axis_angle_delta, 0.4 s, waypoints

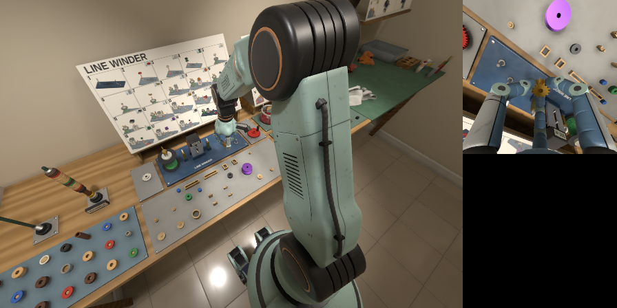R 452 -67 110, -1 0 -100, -15 99 0, 21, tips 0 -16 146, 16 9 147, -17 11 146. Base. Camera 37 171 669, 50 -32 -80, -53 -85 0

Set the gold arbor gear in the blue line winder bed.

position: 10.3 -2.1 0.4; rotation: 0.00 -0.06 1.00 4.9; gripper: 0.6; thumb: 0.0 1.1 -0.5; index: -1.5 -0.9 -0.8; middle: 1.2 -0.7 -0.7
